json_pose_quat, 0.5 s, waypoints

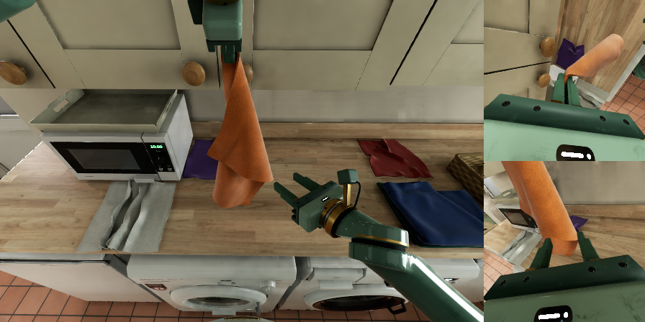R 394 -110 1226, 82 49 -30, 51 -86 -1, 49. L 490 24 1480, 57 0 -82, -82 0 -57, 3. Base. Head 0 46. Camera 97 0 1605, 70 0 -72, 0 -100 0
{"right": {"position": [0.394, -0.110, 1.226], "rotation": [0.159, -0.778, -0.208, -0.571], "gripper": 0.049}, "left": {"position": [0.490, 0.024, 1.480], "rotation": [0.208, -0.674, 0.677, -0.210], "gripper": 0.003}, "base": [0.000, 0.000, 0.000], "head": [0.001, 0.799]}

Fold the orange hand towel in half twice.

{"right": {"position": [0.393, -0.110, 1.226]}, "left": {"position": [0.490, 0.023, 1.481], "gripper": 0.000}}
